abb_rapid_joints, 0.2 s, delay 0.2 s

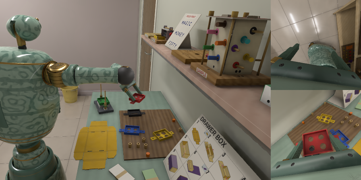R joints 110 73 -112 115 112 -143 9, 412 -516 980, -4 -71 -70, -100 7 -1, 88. L joints 7 -3 -9 111 51 -142 63, 371 178 725, 0 0 -100, 0 -100 0, 110. Torso joints 297. Base. Camera -586 -897 1482, 85 34 -40, 38 -92 4
T_ROB_R: MoveAbsJ [110.0,73.3,-112.3,115.4,111.7,-143.1,9.4], vmax, fine, tool0;
T_ROB_R: g_MoveTo 87.7;
T_ROB_L: MoveAbsJ [6.8,-3.4,-9.2,111.2,51.1,-141.5,62.8], vmax, fine, tool0;
T_ROB_L: g_MoveTo 110.0;
Set_torso [297.1];
Set_base [0.0,0.0,0.0];

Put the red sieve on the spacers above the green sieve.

T_ROB_R: MoveAbsJ [112.5,62.5,-111.4,121.4,116.8,-145.2,11.3], vmax, fine, tool0;
T_ROB_R: g_MoveTo 87.1;
Set_base [0.0,-0.2,0.0];
